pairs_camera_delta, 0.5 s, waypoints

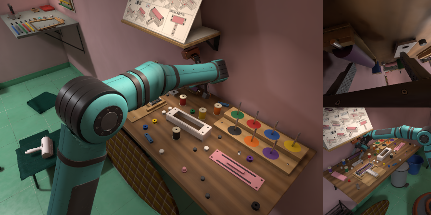R 113 -117 1018, -48 12 87, -77 42 -48, 90. Camera 588, -3 -78 -63

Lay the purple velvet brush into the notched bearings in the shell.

position x=+0 y=+0 z=+0 grip=-67
